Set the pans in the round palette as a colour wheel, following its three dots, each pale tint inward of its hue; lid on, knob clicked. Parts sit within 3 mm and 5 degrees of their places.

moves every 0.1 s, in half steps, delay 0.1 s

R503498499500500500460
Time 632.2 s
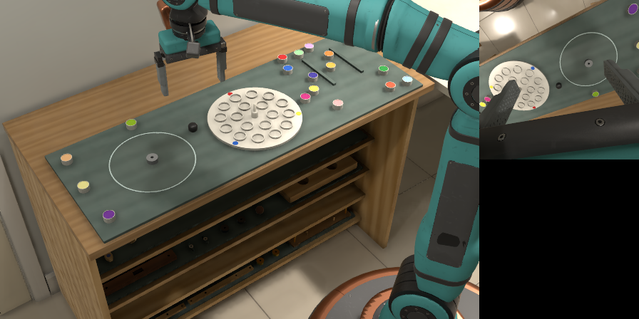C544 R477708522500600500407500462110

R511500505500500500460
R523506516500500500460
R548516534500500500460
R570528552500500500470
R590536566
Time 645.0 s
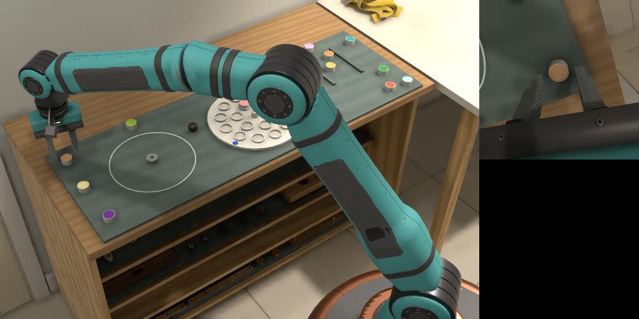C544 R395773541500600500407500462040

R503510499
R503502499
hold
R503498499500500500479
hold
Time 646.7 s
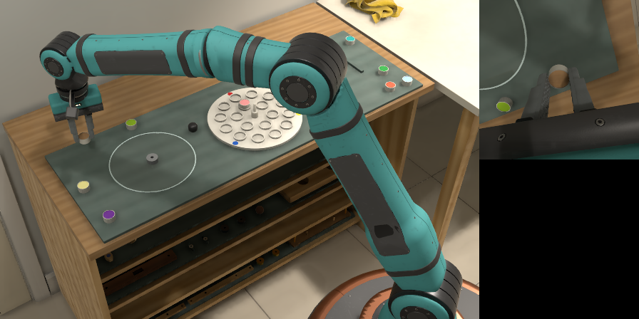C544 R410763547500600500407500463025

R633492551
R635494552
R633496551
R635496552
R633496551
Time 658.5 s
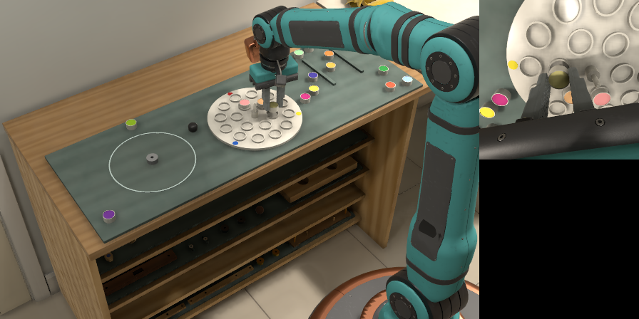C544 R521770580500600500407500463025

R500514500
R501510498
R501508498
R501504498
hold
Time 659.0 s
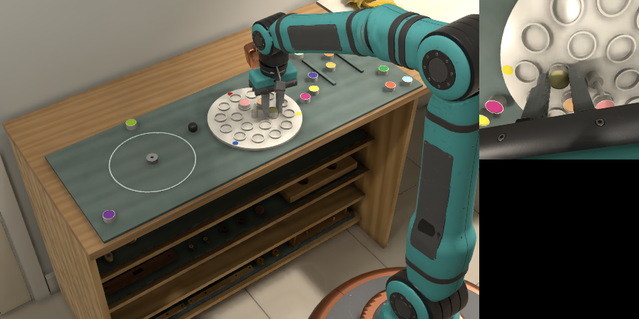C544 R520774580501600500407501463025

hold
R501498498499500502510
R501498498499500502508
hold
hold
R501490498
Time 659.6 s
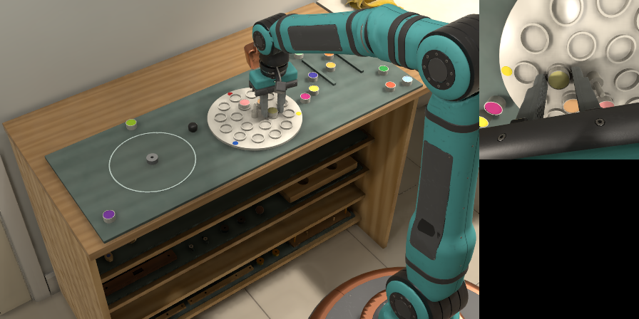C544 R520774580500600500407500463033

R503472499
R506452514500502500500
R517436544500508500500
R525438577500514500500
R534450601500516500500
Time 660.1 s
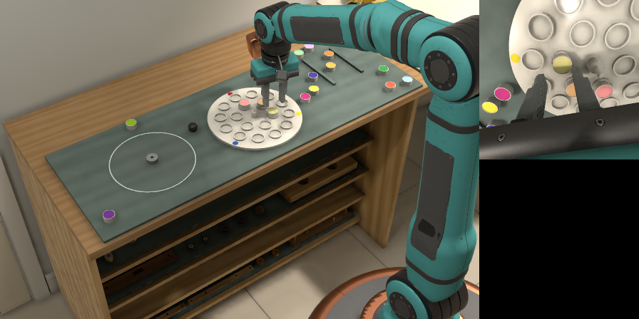C544 R522767584500600500406500465033

R539466617500516500507
R541478622501516498500
R542488625501518498500
R543494623503518499500
R543498623502516501500
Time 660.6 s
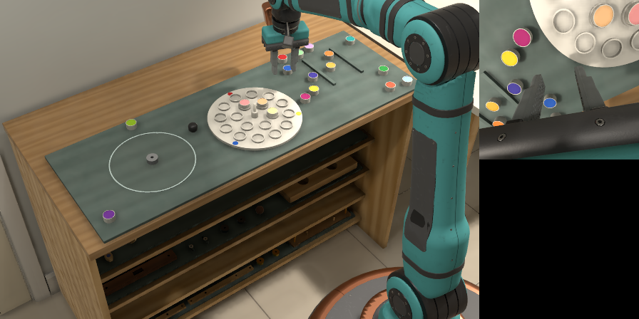C544 R529761609500600499403500477040

R544498626502516501500
R542502625500516500500
R542506625501518498500
R538518614501516498500
R533532598503516499500
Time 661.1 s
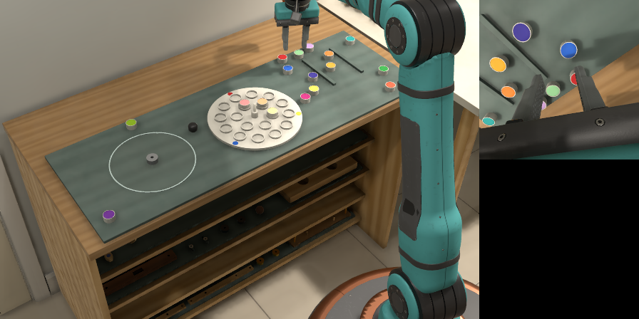C544 R538762636500600499401499489040

R524540569502514501500
R515540538
R506530514
hold
R499506497501500498500
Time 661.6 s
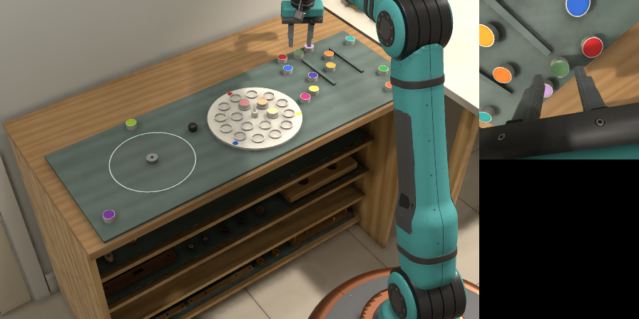C544 R542770648499600500400499497040

hold
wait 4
R498496499
hold
hold
hold
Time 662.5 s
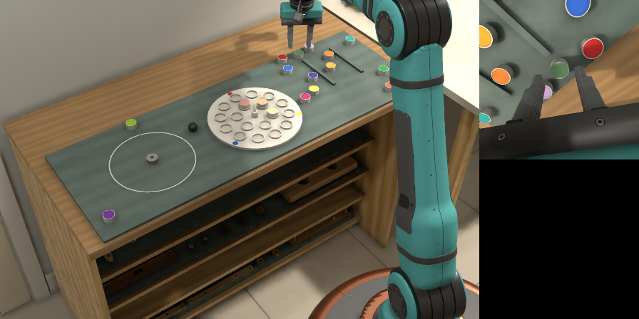C544 R542770648500600500400500497040

R499512497
R498526499
R498532499
R501528498
R501518498
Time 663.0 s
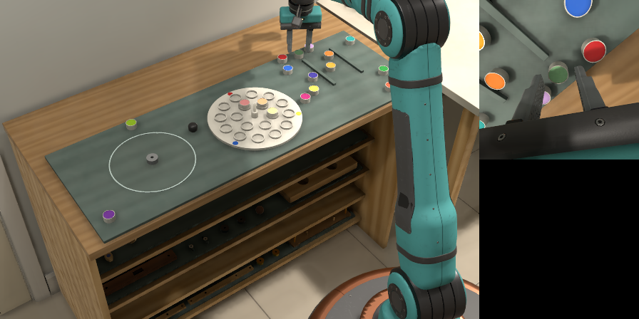C544 R541774648500600500400500497040

R501512498
hold
hold
hold
R501498498500500500479
hold
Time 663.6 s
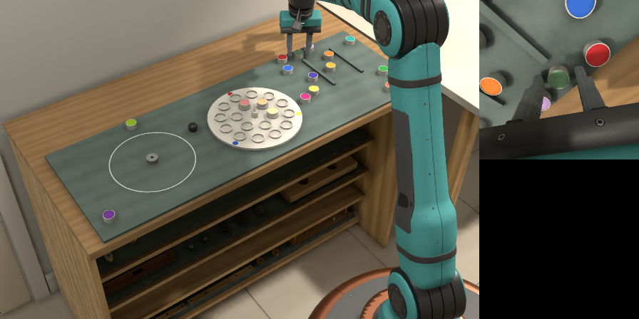C544 R541777648500600500400500497040

hold
hold
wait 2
R500478496500500500490
R496456489
R487436458
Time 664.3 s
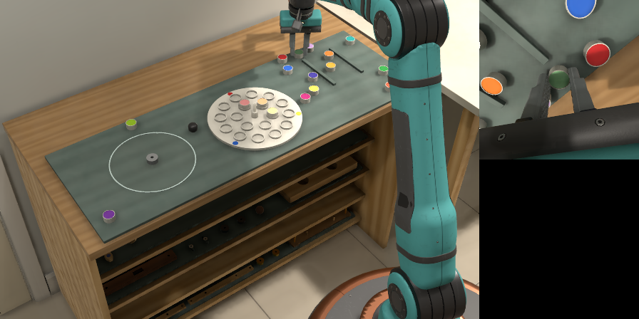C544 R542776648500600500400500497025

R473432423
R463442389
R456456374
R455476367
R454488365
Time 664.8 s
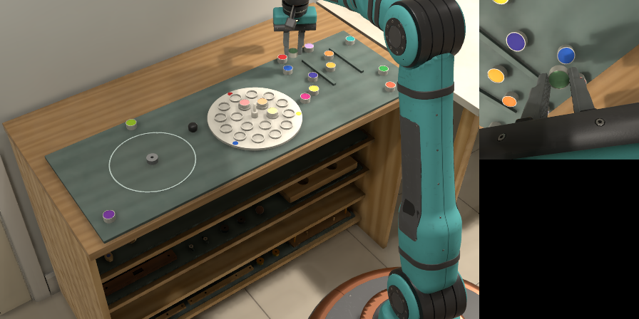C544 R535764629500600500400500497025

R455496363
R453496362
R453498362
R453498362
R453500362
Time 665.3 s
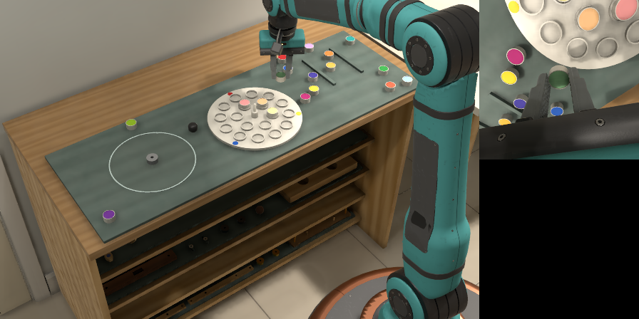C544 R525763600500600500400500497025

R455500363
R459506374
R464514387
R476524422
R486528455
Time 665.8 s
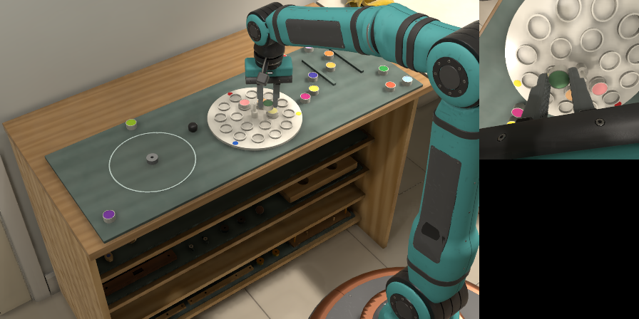C544 R517765573500600500400500497025

R495522482
hold
hold
hold
hold
hold
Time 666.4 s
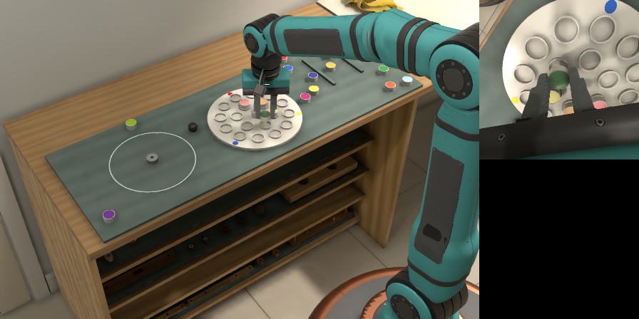C544 R515769570500600500400500497025

hold
R502498501
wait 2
R503510499
R503522499
R503528499
R502522501
R502516501
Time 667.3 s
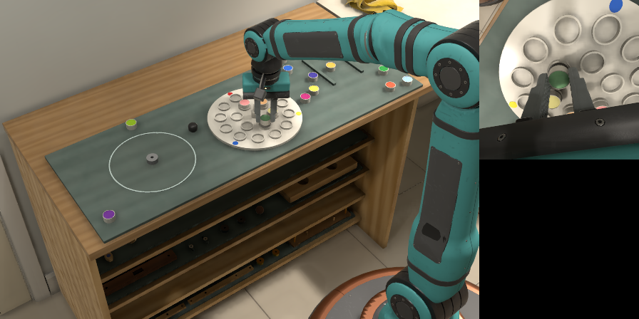C544 R516772570500600500400500497025

R503512499
hold
hold
hold
R500500500502500501510
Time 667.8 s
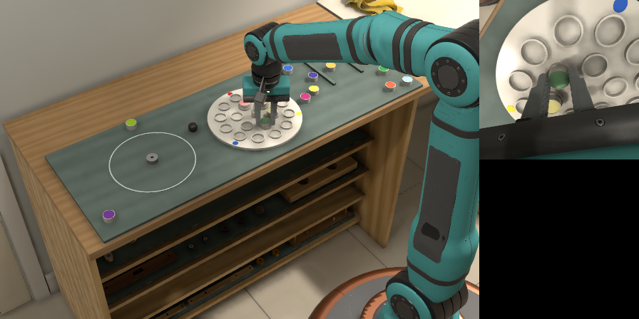C544 R516774570500600500400500497025

R500500500500500500508
R503496499
R503476499500500500500
R510456503
R540442517
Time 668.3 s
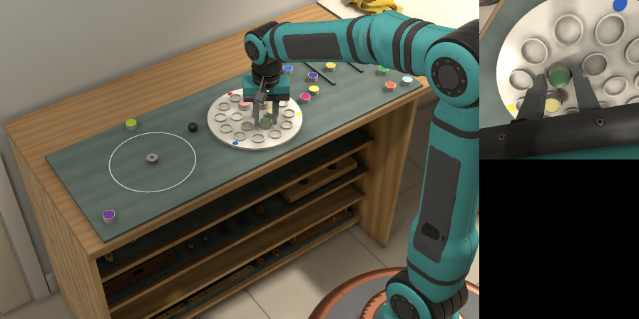C544 R516773570500600500400500497033

R577440533
R610452549
R625466554500500500507
R630482556
R632490557
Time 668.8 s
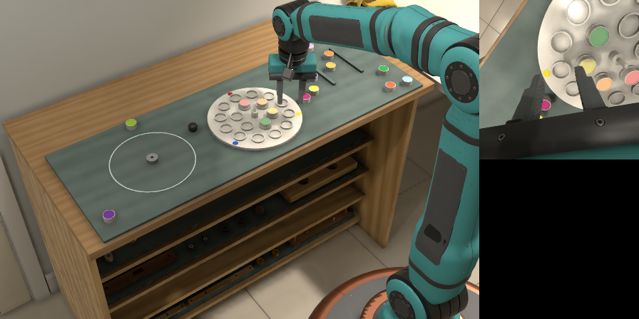C544 R534763579499600500400499497040

R634496558
R634498558
R634500558
R634500558
R634500558
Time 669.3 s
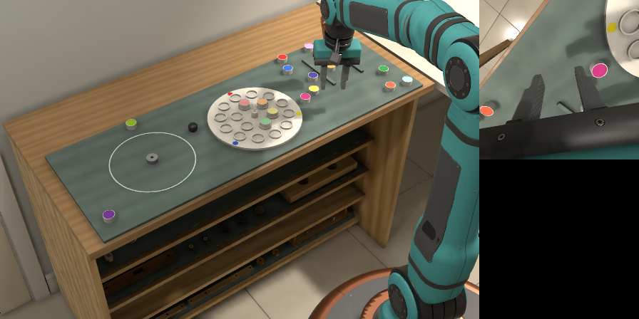C544 R562763591499600499400499497040

R633498560
R633498560
R633500560
R634502558
R632506557
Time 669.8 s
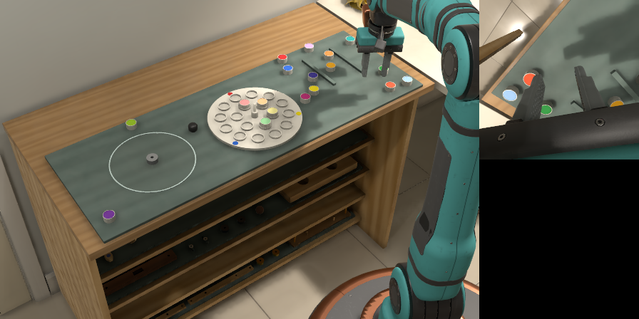C544 R590763605499600500400499497040

R621516552
R604526546
R571536532
R539538516
R513526504
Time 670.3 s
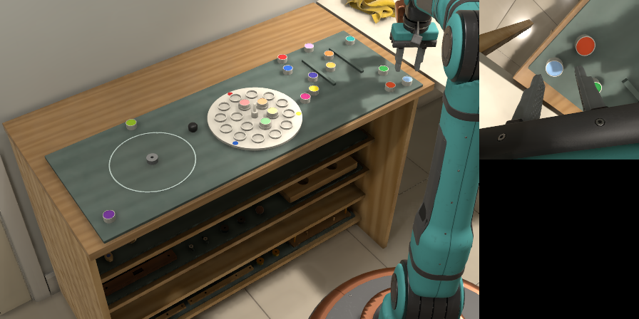C544 R612768615499600499400499497040

R504512500
hold
hold
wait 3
R497498496
R495496496
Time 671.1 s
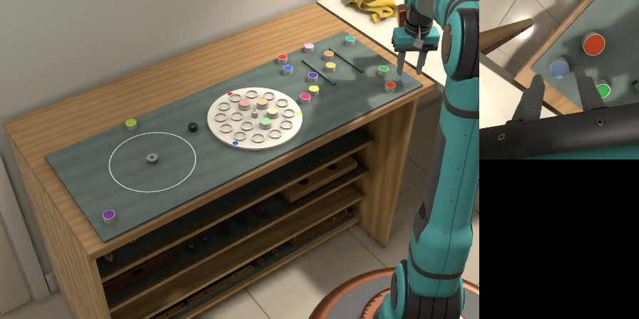C544 R613770615500600500400500497040

hold
hold
R498498499
hold
hold
R501512498
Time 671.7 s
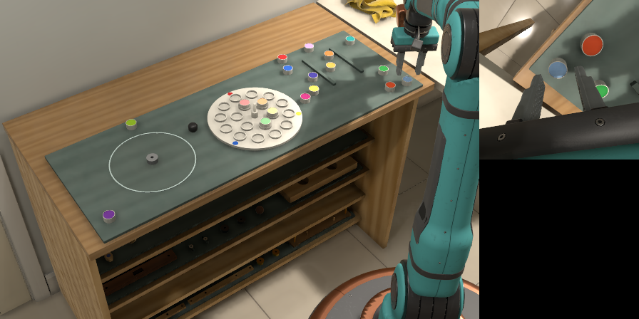C544 R613770615500600500400500497040

R502524496
R502532496
R501528498
R499518497
R498512499
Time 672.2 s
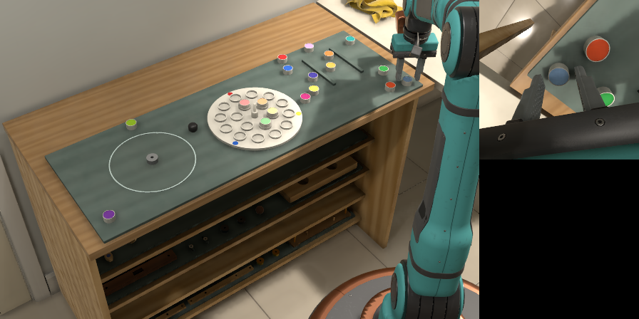C544 R613776615500600500400500497040

R499504497
hold
hold
R499496497500500500479
hold
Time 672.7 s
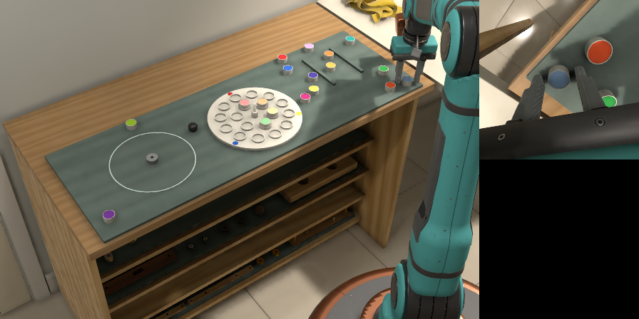C544 R613777615500600500400500497038

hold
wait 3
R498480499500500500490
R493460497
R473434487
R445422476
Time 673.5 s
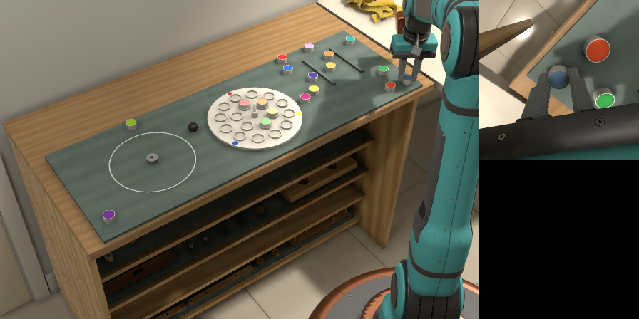C544 R613775615500600500400500497025

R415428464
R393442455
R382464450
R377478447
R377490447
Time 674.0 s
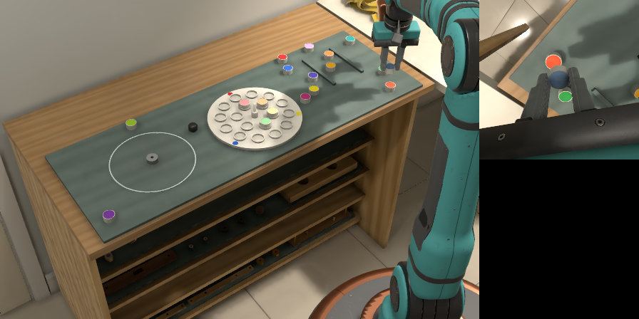C544 R596761608500600500400500497026

R375494446
R375498446
R375498446
R375498446
R375498446
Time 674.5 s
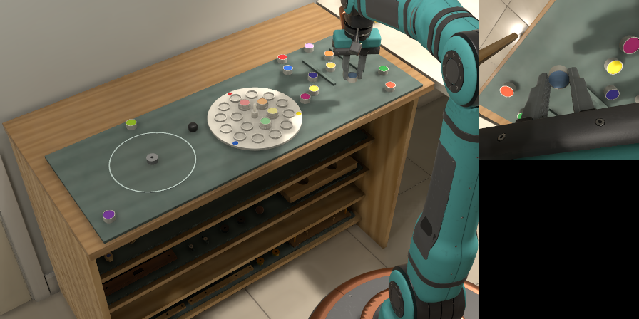C544 R569760597500600500400500497025

R375498446
R375498446
R375498446
R375500446
R375500446
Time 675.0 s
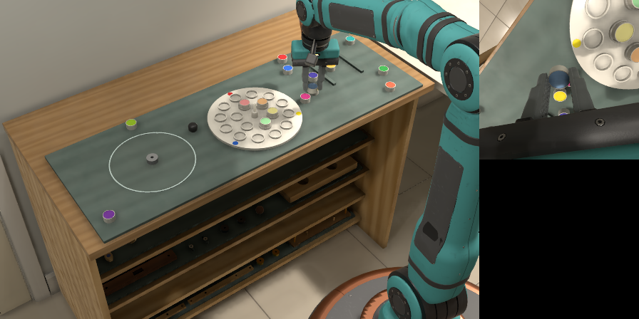C544 R543760585500600500400500497025

R376500449
R376502449
R378508450
R389522453
R408534460
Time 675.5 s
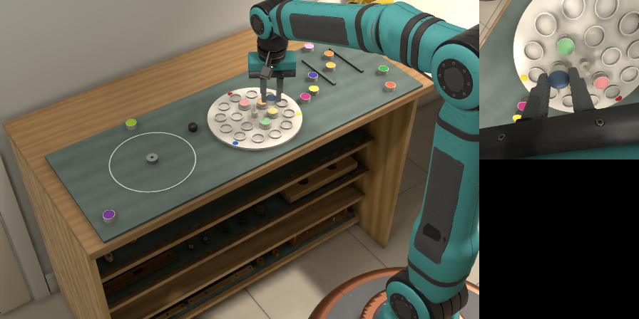C544 R517761574500600500400500497025

R442542474
R471538486
R491524496
R498512499
hold
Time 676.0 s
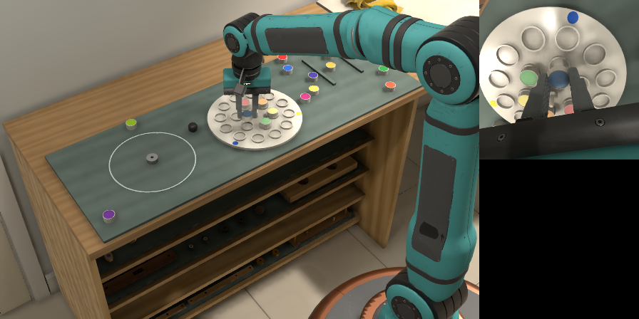C544 R504768569500600500400500497025

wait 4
R503496499
R504496500
hold
hold
R503498499
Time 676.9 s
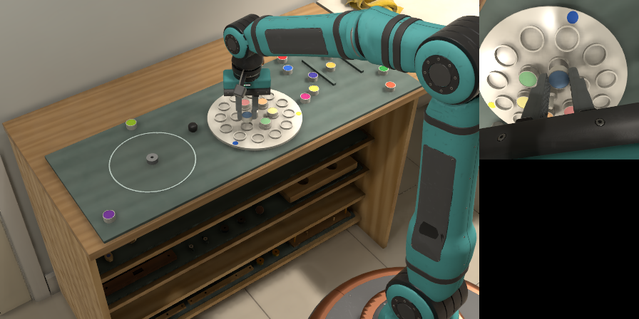C544 R504769569500600500400500497025

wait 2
R501510498
R501522498
R501526498
R501522498
R501516498
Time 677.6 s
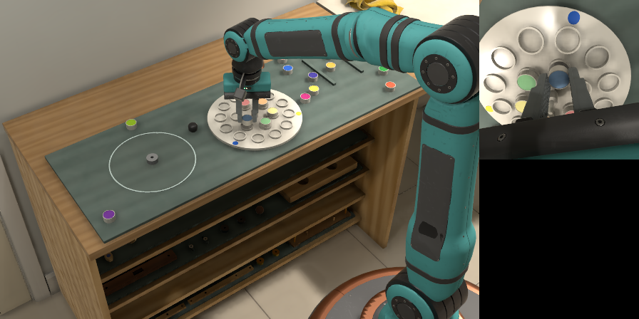C544 R504772569500600500400500497025

R503512499
hold
hold
R501498498
hold
hold
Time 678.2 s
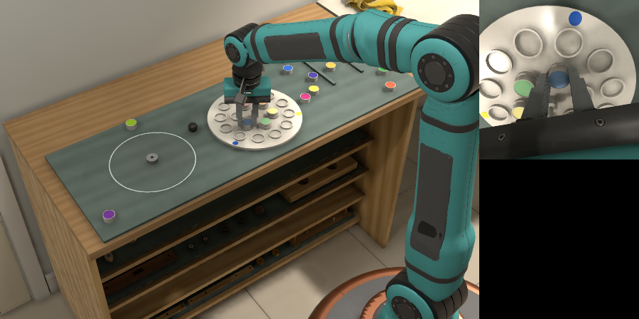C544 R504774569500600500400500497025

R501498498500500500510
R503498499500500500508
hold
hold
R501486498
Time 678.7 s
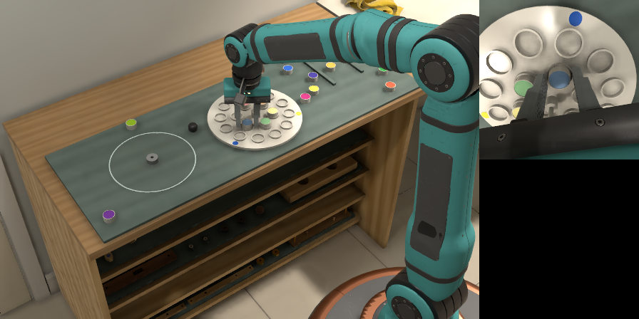C544 R504775569500600500400500497033

R500468500
R508444515
R525426541
R541424571
R554436595
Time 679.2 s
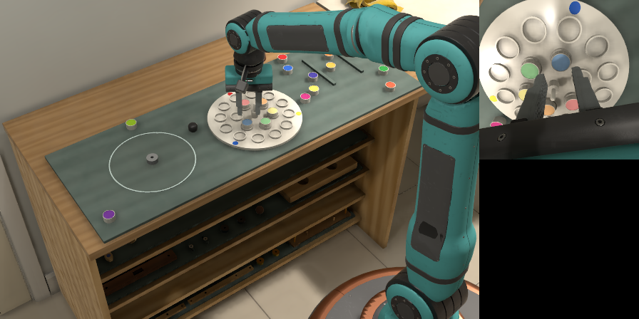C544 R506765573500600500400500497033

R562456610500500500507
R567474619
R568486622
R570494623
R570498623
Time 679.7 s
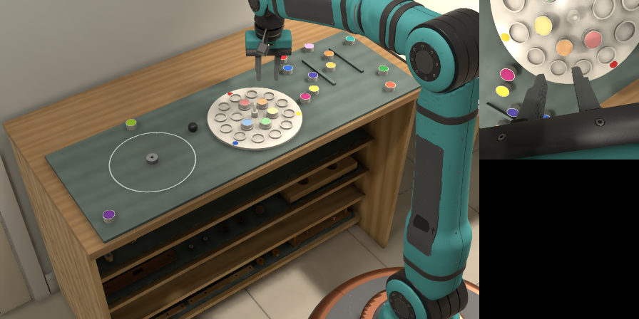C544 R519758597499600499400499497033

R570498623
R567498623
R567498623
R567500623
R570500623
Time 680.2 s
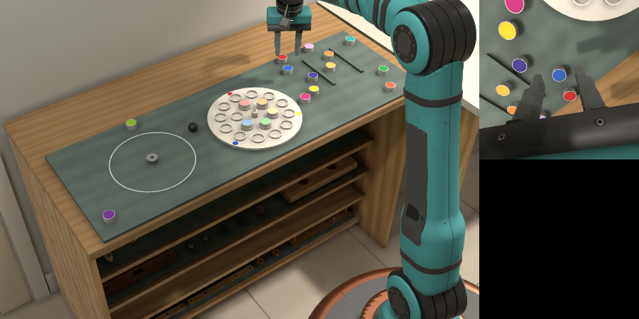C544 R533758624499600499400499497040

R568504622
R568512622
R560528611
R550548593
R536556564
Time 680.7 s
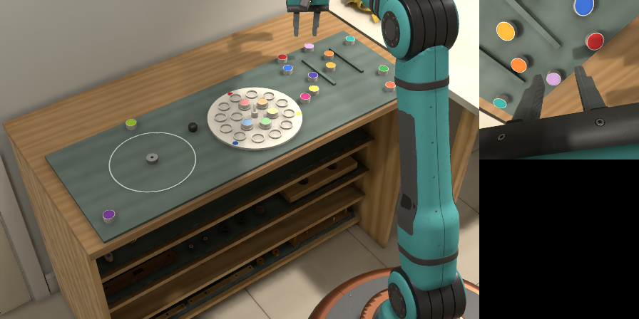C544 R546761649499600499400499497040

R519554534
R509536513
R502518501
hold
hold
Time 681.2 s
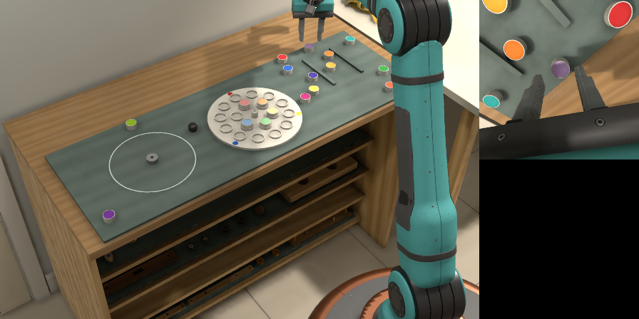C544 R550770656500600499400500497040

hold
hold
hold
R499498497
R497498496
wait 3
R500512500
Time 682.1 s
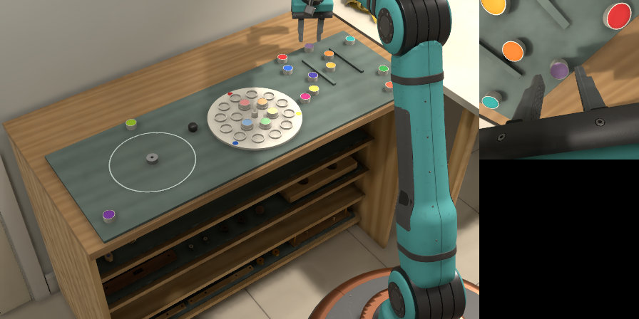C544 R550770656500600500400500497040

R500524500
R500532500
R498528499
R498520499
R498512499
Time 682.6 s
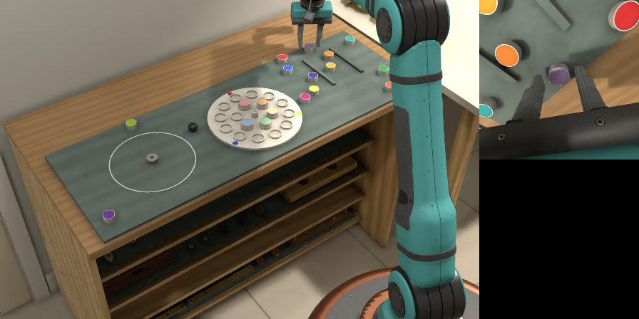C544 R549775656500600500400500497040

hold
R501500498
R501498498500500500479
hold
hold
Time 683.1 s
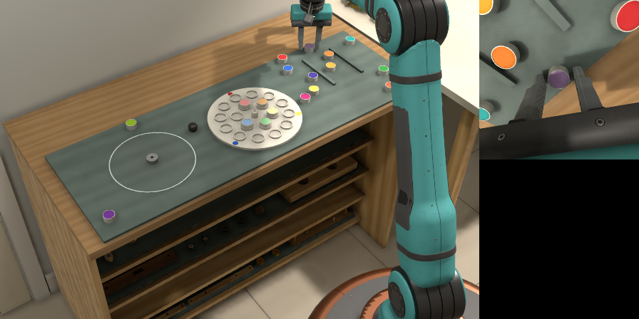C544 R549777656500600500400500497027

hold
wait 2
R500478496500500500490
R494458488
R477438465
R456432434
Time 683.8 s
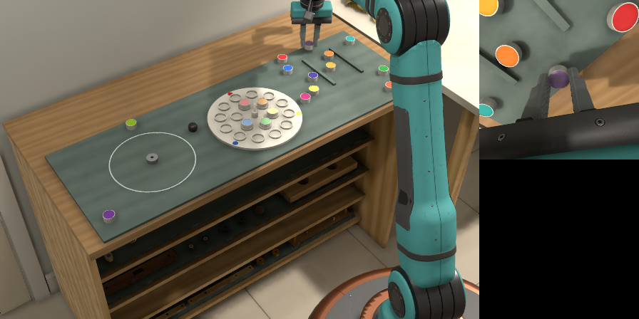C544 R549773655500600499400500497025

R436440407
R426456391
R422476385500500500500
R421488382
R420494381
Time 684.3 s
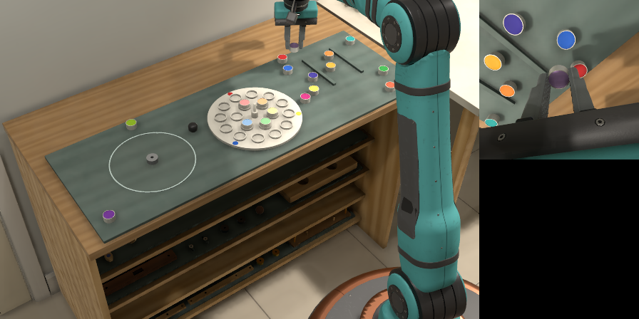C544 R535763635500600500400500497025

R421496379
R420498381
R420496381
R420498381
R421498382
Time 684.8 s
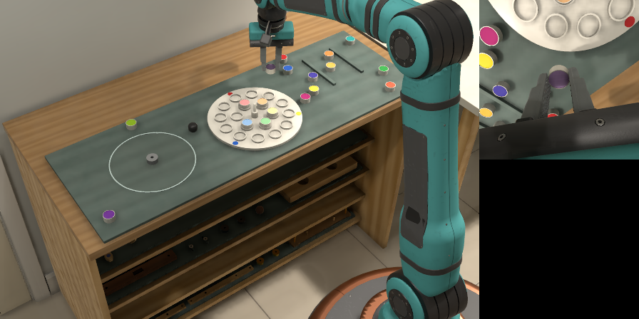C544 R518763610500600500400500497025

R422498380
R423500383
R427506389
R435516404
R454524434
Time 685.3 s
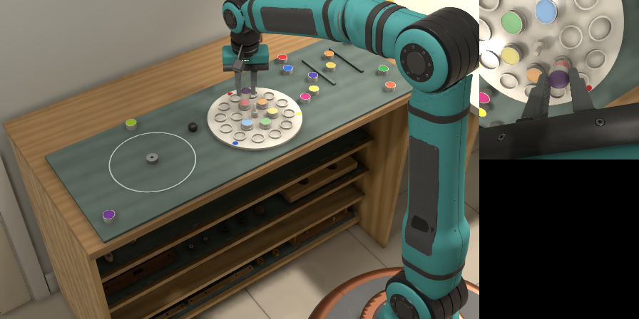C544 R502764585500600500400500497025

R476528462
R492520485
hold
R501500498
hold
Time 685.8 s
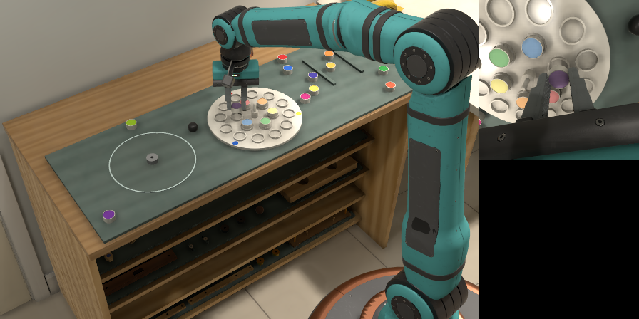C544 R497769578500600500400500497025

hold
hold
hold
R504498502
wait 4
R503510499
R504520497
